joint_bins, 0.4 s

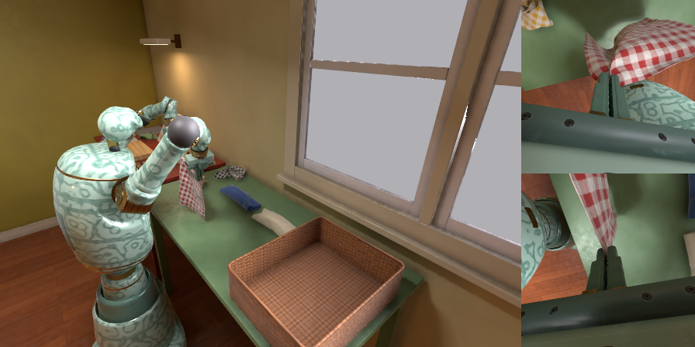R joints 163 32 -134 124 -55 63 -48, 374 -111 280, 1 23 -97, 100 -4 0, 2. L joints 123 41 -77 116 164 -123 -79, 374 130 338, -2 -14 -99, -40 -91 14, 2. Torso joints 283. Base. Camera -78 -1149 819, 55 72 -43, 80 -61 0

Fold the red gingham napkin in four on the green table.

127 117 152 114 104 183 123 0 137 120 113 137 127 126 86 11 128 128 128 128
